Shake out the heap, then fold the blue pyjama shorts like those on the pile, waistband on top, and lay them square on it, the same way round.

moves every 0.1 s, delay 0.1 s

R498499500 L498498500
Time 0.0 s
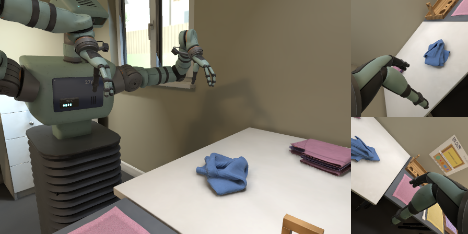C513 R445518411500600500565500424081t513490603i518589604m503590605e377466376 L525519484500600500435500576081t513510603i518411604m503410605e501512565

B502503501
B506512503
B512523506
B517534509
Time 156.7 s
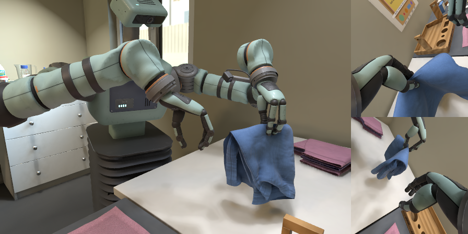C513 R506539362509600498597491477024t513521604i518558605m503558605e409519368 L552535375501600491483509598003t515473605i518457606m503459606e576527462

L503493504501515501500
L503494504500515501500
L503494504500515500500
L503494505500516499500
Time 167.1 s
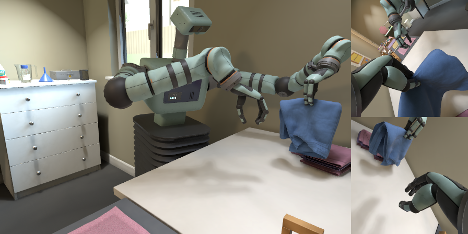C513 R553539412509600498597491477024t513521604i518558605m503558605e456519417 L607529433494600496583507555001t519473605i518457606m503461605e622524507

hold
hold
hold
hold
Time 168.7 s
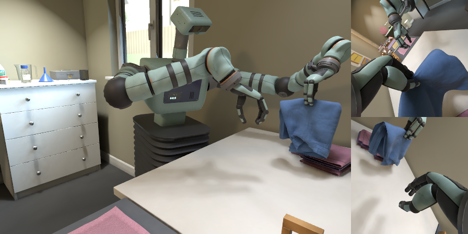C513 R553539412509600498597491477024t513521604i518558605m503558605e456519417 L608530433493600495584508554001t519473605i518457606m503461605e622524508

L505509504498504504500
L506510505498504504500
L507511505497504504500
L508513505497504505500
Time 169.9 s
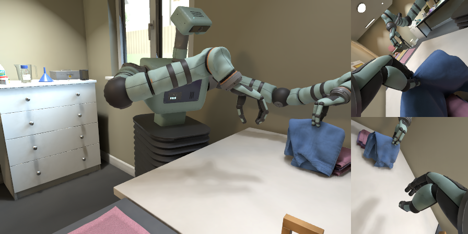C513 R553539412509600498597491477024t513521604i518558605m503558605e456519417 L622550440470594486585533540001t519472605i518456606m503461605e622537514

L514511511500499500500
L514510510500499499500
L513508510
L512507510500499500500
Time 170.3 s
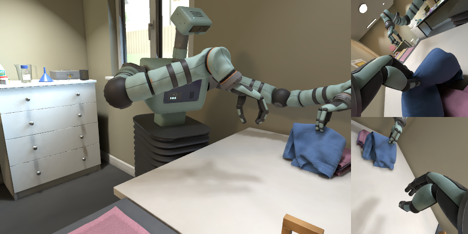C513 R553539412509600498597491477024t513521604i518558605m503558605e456520417 L629556445469594485584534541001t519472605i518456606m503461605e623538517

L511506510
L510505509500499499500
L508503508
L504500505
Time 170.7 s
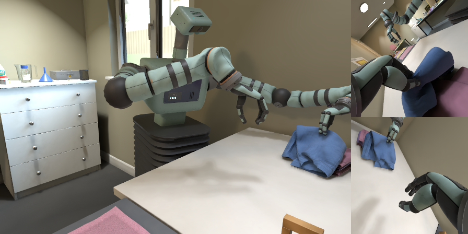C513 R553539412509600498597491477024t513521604i518558605m503558605e456520417 L634560449469594484584534543001t519472605i518456606m503461605e624538519

hold
hold
hold
hold
L502500503
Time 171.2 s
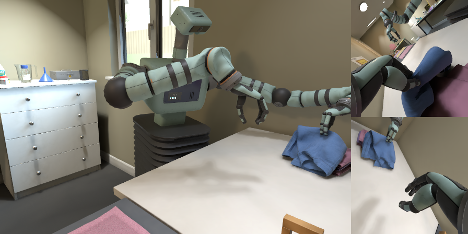C513 R553539412509600498597491477024t513521604i518558605m503558605e456520417 L636560450470594484584534543001t519472605i518456606m503461605e624537519

L505502505501499499500
L507503506501499498500
L508504508501499498500
L509505508501499497500
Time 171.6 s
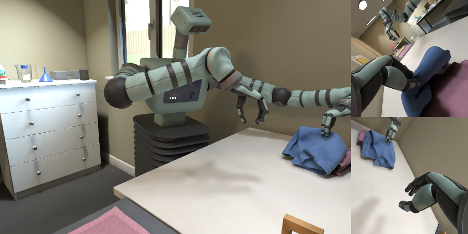C513 R553539412509600498597491477024t513521604i518558605m503558605e456520417 L638562451471595485584532544001t519472605i518456606m503461605e624537519

L510506508501498497500
L511506509501498497500
L511506510502499497500
L511506510502499496500
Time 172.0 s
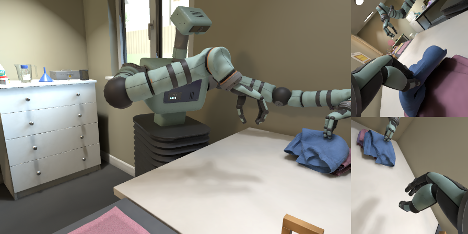C513 R553539412509600498597491477024t513521604i518558605m503558605e456520417 L644565454475596486584529546001t519472605i518456606m503461605e625537520

L511506510502499495500
L511506509503498495500
L510505508503498495500
L509505508503499495500
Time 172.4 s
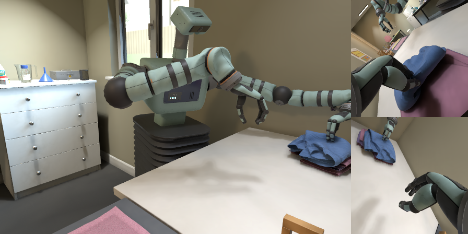C513 R553539412509600498597491477024t513521604i518558605m503558605e456520417 L650569458481598489584522549001t519473605i518456606m503461605e625535521

L508505508503499495500
L507504507503499496500
L505503506502499497500
L502502504
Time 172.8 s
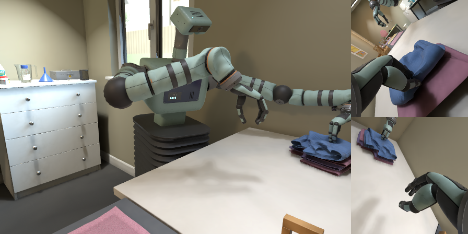C513 R553539412509600498597491477024t513521604i518558605m503558605e456520417 L654572461487599493585514551002t519473605i518457606m503461605e626534520

hold
L499500502501500499500
hold
hold
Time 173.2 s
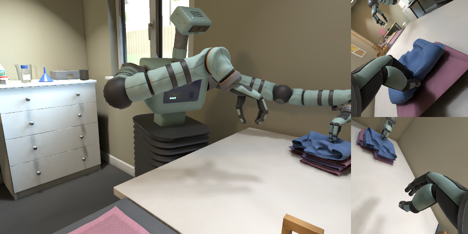C513 R553539412509600498597491477024t513521604i518558605m503558605e456520417 L655572462489599493585513551002t519473605i518457606m503460605e626534521

hold
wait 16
L501497502500499499500
L502495503501499498500
L503496505502500497500
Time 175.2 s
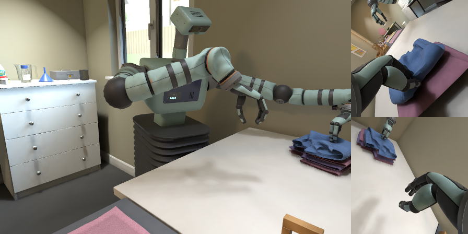C513 R553539412509600498597491477024t513521604i518558605m503558605e456520417 L656571462490599494585512552002t519473605i518457606m503461605e626534521

L504497506502499497500
L505498506502499497500
L506498506502499497500
L506498506502499497500
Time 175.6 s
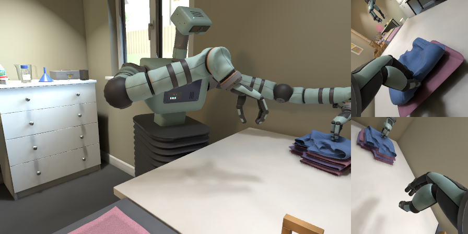C513 R553539412509600498597491477024t513521604i518558605m503558605e456520417 L659571464494600497585507553002t519473605i518457606m503461605e626533522

L505499505501500497500
L502499504
hold
hold
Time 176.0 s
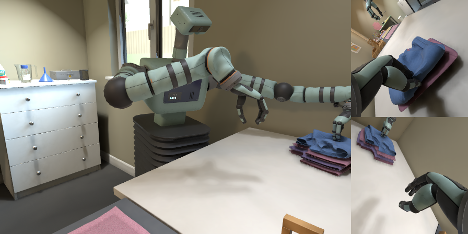C513 R553539412509600498597491477024t513521604i518558605m503558605e456519417 L661571466497600498585504553002t519473605i518457606m503461605e627531521

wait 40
L498499501501499499500t498469486i497520490m501507496
L499498502502499498500t496484494i499504498m500496499
L500498502502500497500t494504499i500487501m499481502
L500498502502500497500t494513500i500481500m499478501
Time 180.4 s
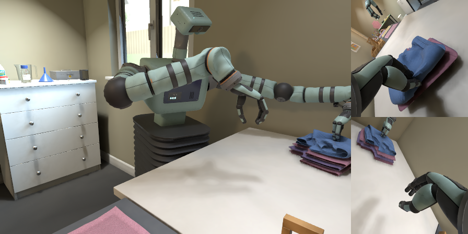C513 R553539412509600498597491477024t513521604i518558605m503558605e456520417 L661571466498600499584502554003t519473605i518456606m505459605e627531522

L500497503502500497500t494515499i500481498m499481499
L500496503501500497500i499486497m500486498
L500496503501500497500t499504499i500495499m500490499
L500497503502500497500m500494500
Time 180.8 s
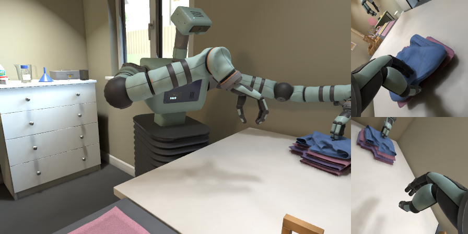C513 R553539412509600498597491477024t513521604i518558605m503558605e456520417 L662571467503600502584497554036t513485604i518437605m503437604e627531523

L500497503502500497500t500499500m500501501
L501496503502500497500i500501501m500504501
L502496504502500497500
L503496504502500496500
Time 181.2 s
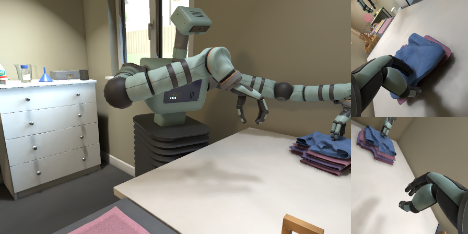C513 R553539412509600498597491477024t513521604i518558605m503558605e456520417 L664570468507600505584491554038t512486604i518436605m503434605e627531523

L503496504503500495500
L503495504503500496500
L502493504502499497500
L499490503501498498500
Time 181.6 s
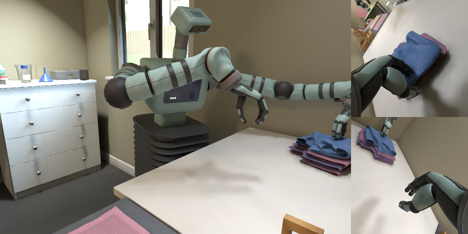C513 R553539412509600498597491477024t513521604i518558605m503558605e456520417 L666569469513599509583484553037t512485604i518436606m503436605e628530523

L498485501500498499500
L498482501500497500500
L496482501500496500500
L493482499500495500500
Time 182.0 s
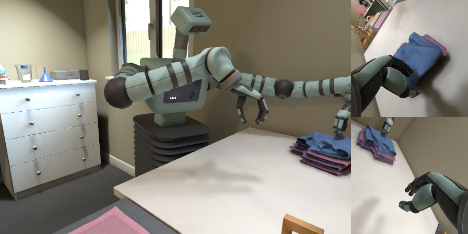C513 R553539412509600498597491477024t513521604i518558605m503558605e456519417 L667564470514598510581482556037t512485604i518436606m503436605e628528525

L490483498500495500500
L488483498499495500500
L486483497499495500500
L485483496500495500500
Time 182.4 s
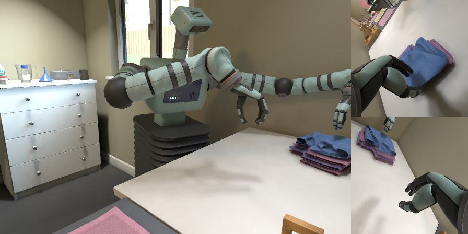C513 R553539412509600498597491477024t513521604i518558605m503558605e456520417 L663557469514598511576482562037t512485604i518436606m503436605e630526529

L489490498
L495496500
hold
hold
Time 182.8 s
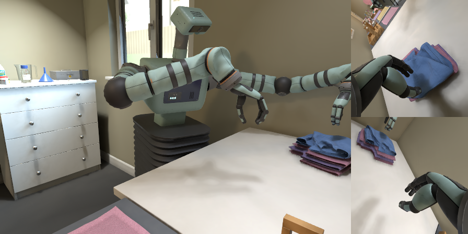C513 R553539412509600498597491477024t513521604i518558605m503558605e456520417 L659553467514598512574482565037t512485604i518436606m503436605e630525531

B501496500
B505485500
L497497500500500500500 B511471500
B515459500
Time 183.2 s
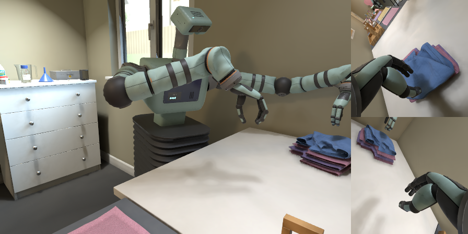C513 R552539411508600497597492477024t513521604i518558605m503558605e454520415 L658554466513599511574483565037t512485604i518436606m503436605e628525529

B517452500
B517452500
B515457501
B512468501
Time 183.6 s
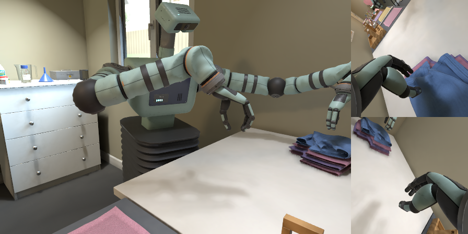C513 R536540394509600498597491477024t513521604i518558605m503558605e439520400 L642553449513598512574482565037t512485604i518436606m503436605e614525513

B507482500
hold
L502500504
hold
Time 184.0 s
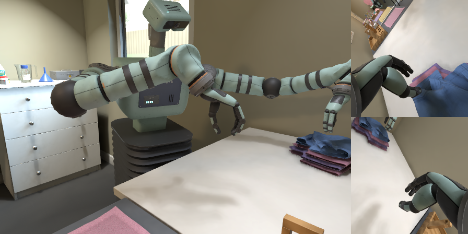C513 R529539387509600498597491477024t513521604i518558605m503558605e433519393 L635553443513598512574482565037t512485604i518436606m503436605e607525507

hold
hold
L497497499500497500500t500503500i500497499m500497500
L498498501499493500500t500505500i500495499m500495500
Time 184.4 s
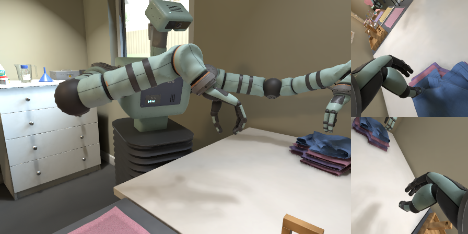C513 R530539388509600498597491477024t513521604i518558605m503558605e433520393 L636553443513598512574482565037t512485604i518436606m503436605e607525507

L499499502499491500500i500495500m500495500
L499499501499491501500
L498498500498490501500
L498498499498489500500
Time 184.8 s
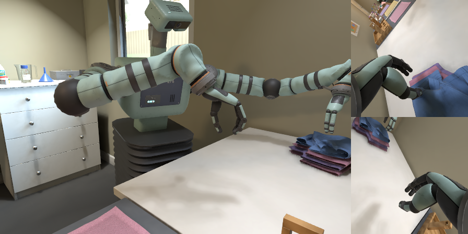C513 R530539388509600498597491477024t513521604i518558605m503558605e433519393 L636553444511599512565484574046t512490604i518431605m503431605e607526510

L498499500498489500500
L499500501498488501500
L499500500498487501500
L498500500498487501500
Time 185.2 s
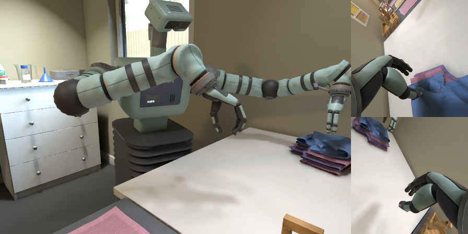C513 R530539388509600498597491477024t513521604i518558605m503558605e433520393 L636554443508599511551486585047t512490604i518431605m503431605e608528514

L498501500498486501500
L499501500498486500500
L499501500498486500500
L499501499498485501500
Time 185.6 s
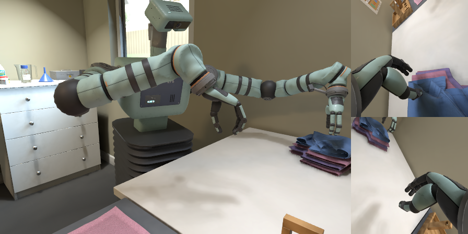C513 R530539388509600498597491477024t513521604i518558605m503558605e433520393 L636555443505599510532489594047t512490604i518431605m503431605e608529519

L499501499498485501500
L499502500498485501500
L499502500498485500500
L499503499498485500500
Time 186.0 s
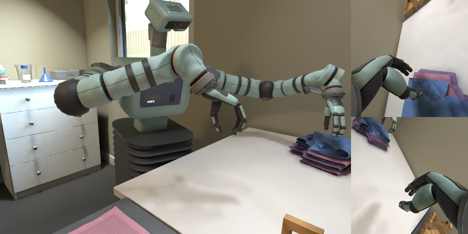C513 R530539388509600498597491477024t513521604i518558605m503558605e433520393 L636556442501600508509492599047t512490604i518431605m503431605e608530524

L499504499498485500500
L499504499498485499500
L499505499498486499500
L500506499499487499500e498507502
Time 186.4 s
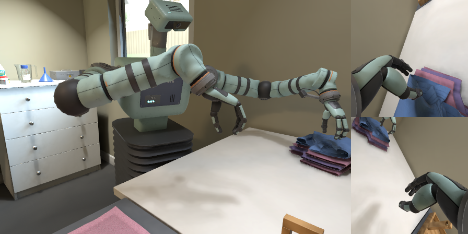C513 R530539388509600498597491477024t513521604i518558605m503558605e433520393 L636559441500600505486495599047t512490604i518431605m503431605e607530528

L500506499499487500500
L500506499498487500500
L499505499499488499500
L499505499499489499500
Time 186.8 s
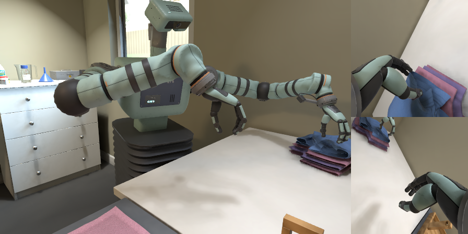C513 R530539388509600498597491477024t513521604i518558605m503558605e433520393 L637562440500600503466497594047t512490604i518431605m503431605e607532530

L500505499499490499500
L500505500499491500500
L499505499499492500500
L499504499499493499500
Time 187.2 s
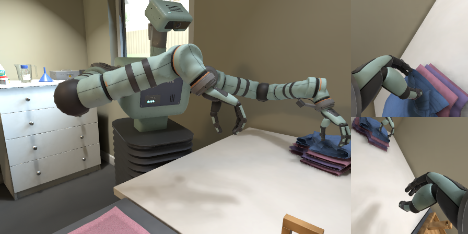C513 R530539388509600498597491477024t513521604i518558605m503558605e433520393 L637565440500600501452499587047t512490604i518431605m503431605e607533530

L499501500499496499500
hold
hold
L500501501500500500500
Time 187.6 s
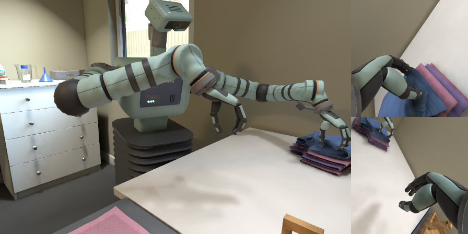C513 R530539388509600498597491477024t513521604i518558605m503558605e433520393 L637567439500600500446500584047t512490604i518431605m503431605e606534530

L500505502
L500507502
L501507502
L501507503
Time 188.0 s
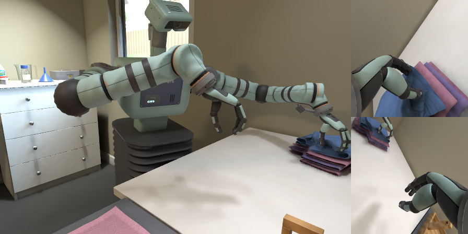C513 R530539388509600498597491477024t513521604i518558605m503558605e433520393 L638570440500600500446500584047t512490604i518431605m503431605e606535531

L500506503
hold
L499499500
hold
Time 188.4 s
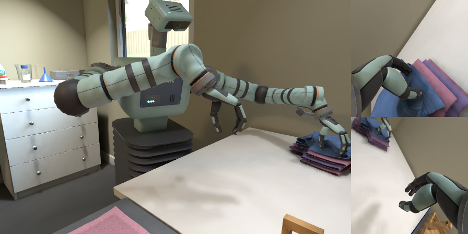C513 R530539388509600498597491477024t513521604i518558605m503558605e433520393 L638573440500600500446500584047t512490604i518431605m503431605e606536531

hold
L499499501500499501500
L499501501
hold
hold
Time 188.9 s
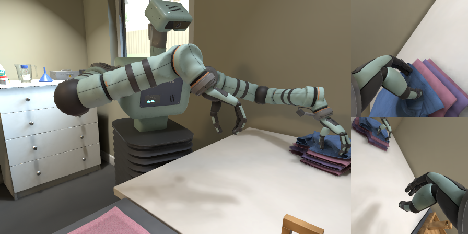C513 R530539388509600498597491477024t513521604i518558605m503558605e433520393 L638573440499600500445499584047t512490604i518431605m503431605e606537531

hold
L497498501t501506501i500495500m500494500
L494499500t501509501i500494500m500492500
L493499500t501509500m500491500
L494498501t501507500
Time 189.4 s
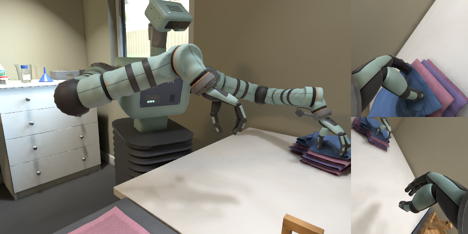C513 R530539388509600498597491477024t513521604i518558605m503558605e433520393 L637573440499600500445499584058t513496605i518426606m503426605e606537531

L494498501t500504499m500496500
L494499500t500498500i500502500m500501500
Lt500489500i500506500m500506500
L498498501t500481500i499511500m500509500
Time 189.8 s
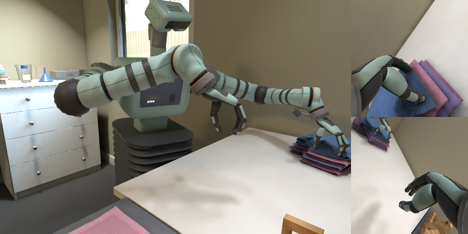C513 R530539388509600498597491477024t513521604i518558605m503558605e433520393 L635574440499600500445500584063t513499605i518426606m503422605e606537532

Lt500481499i499511499m500509499
Lt500489499i500508499m500508499
Lt500494499i500506499m500508500
Lt500499500m500507500
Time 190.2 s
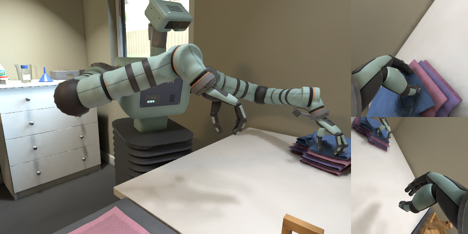C513 R530539388509600498597491477024t513521604i518558605m503558605e433520393 L635574440499600500445499584034t513481604i517438605m503432604e606537532

Lt500501500
Lm500504500
hold
Lt499501500
hold
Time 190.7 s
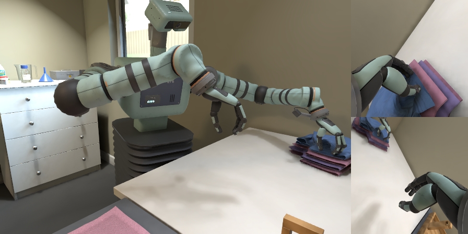C513 R530539388509600498597491477024t513521604i518558605m503558605e433520393 L635574440499600500445499584030t513482604i517440604m503439605e606537532

Lt500501500
hold
Li500500501
Lt500501501
L498499500t500501500
L498500500499501499500
L497500499
L496499499m500501500
L496499499
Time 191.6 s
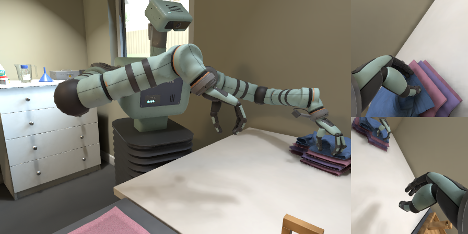C513 R530539388509600498597491477024t513521604i518558605m503558605e433520393 L635574440500600499446501584031t513483604i517440605m503439605e605537532

L495499498
L495499498
L496498499
L497498500
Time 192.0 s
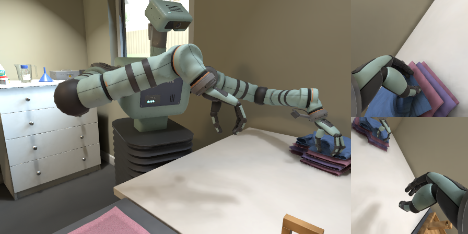C513 R530539388509600498597491477024t513521604i518558605m503558605e433520393 L633574439500600499446501584031t513483604i517440605m503440605e605538531

hold
hold
hold
hold
L499490500498500498500
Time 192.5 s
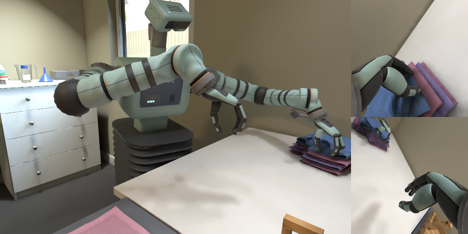C513 R530539388509600498597491477024t513521604i518558605m503558605e433520393 L633574439500600499446501584031t513483604i517440605m503440605e605538531

L499483500496500497500
L499482501494499496500t500502501i500496500m500496501
L499485501494500496500t500507501i500490500m500491501
L499491501496500497500t500513500i500485500m500486500
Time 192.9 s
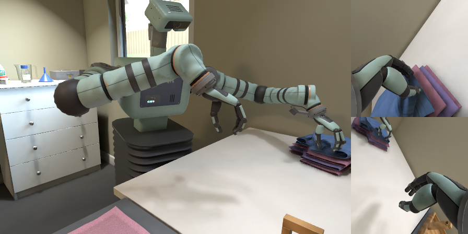C513 R530539388509600498597491477024t513521604i518558605m503558605e433520393 L633569438504600494445507583032t513484604i517440605m503439605e605536534

Lm500488500
L499498500500500500500
hold
hold
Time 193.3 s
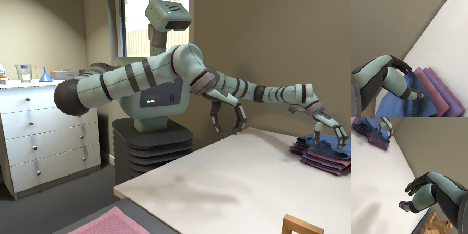C513 R530539388509600498597491477024t513521604i518558605m503558605e433520393 L633567438507599491446511583057t513496604i517425606m503425605e605536535

hold
hold
L501494502496500498500t500502500i500498500m500498500
L503490503493500495500
L505490503492500494500
